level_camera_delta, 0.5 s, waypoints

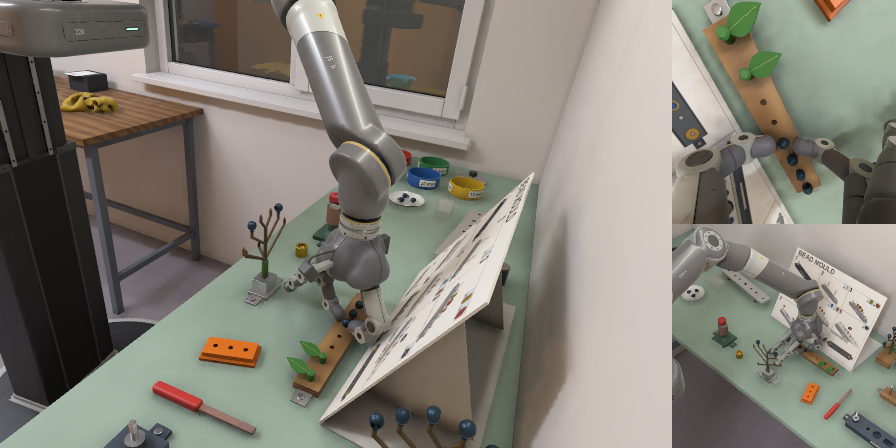R 61 477 565, 0 100 0, -61 0 79, 19, tips 0 -22 157, 30 124 157, 0 20 160, -30 125 157. Camera 494, 4 46 89, 100 -9 0

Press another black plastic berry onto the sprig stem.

R500500501500500500491t500505500i500500500m500496500r500500500
